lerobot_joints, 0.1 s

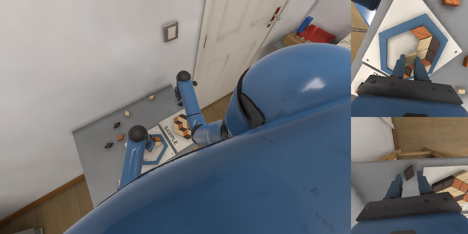R joints 21 13 92 0 -105 -116, 487 -368 42, 0 0 -100, -100 -9 0, 40. L joints -43 0 110 0 -110 -20, 334 -23 55, 0 0 -100, 89 46 0, 26. Torso joints 702. Base. Camera 83 -37 809, 38 -26 -89, -57 -82 0
{"right_j1.pos": 20.5, "right_j2.pos": 13.0, "right_j3.pos": 91.6, "right_j4.pos": 0.1, "right_j5.pos": -104.6, "right_j6.pos": -115.7, "right_grip.pos": 43, "left_j1.pos": -43.0, "left_j2.pos": 0.0, "left_j3.pos": 110.1, "left_j4.pos": 0.3, "left_j5.pos": -110.2, "left_j6.pos": -19.6, "left_grip.pos": 28, "t1.pos": 702.2, "forward.pos": 0.0, "left.pos": 0.0, "turn_left.pos": 0.0}

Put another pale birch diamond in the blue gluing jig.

{"right_j1.pos": 20.5, "right_j2.pos": 12.8, "right_j3.pos": 90.2, "right_j4.pos": 0.1, "right_j5.pos": -102.9, "right_j6.pos": -115.5, "right_grip.pos": 43, "left_j1.pos": -43.1, "left_j2.pos": -0.5, "left_j3.pos": 109.0, "left_j4.pos": 0.3, "left_j5.pos": -108.5, "left_j6.pos": -19.5, "left_grip.pos": 24, "t1.pos": 702.2, "forward.pos": 0.0, "left.pos": 0.1, "turn_left.pos": 0.0}
